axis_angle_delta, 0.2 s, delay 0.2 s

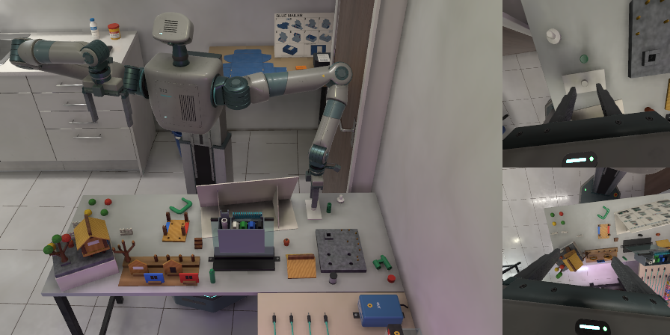R 425 -120 585, 0 0 -100, 0 100 0, 128. L 113 589 66, 1 -1 -100, 97 26 1, 50. Base. Camera 1633 743 1491, -74 -22 -63, -26 96 -2

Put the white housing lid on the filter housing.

right position: 0.0 0.0 0.0
left position: -0.5 0.2 -1.3; rotation: 0.76 0.57 0.30 1.1
base: 0.0 0.0 0.0
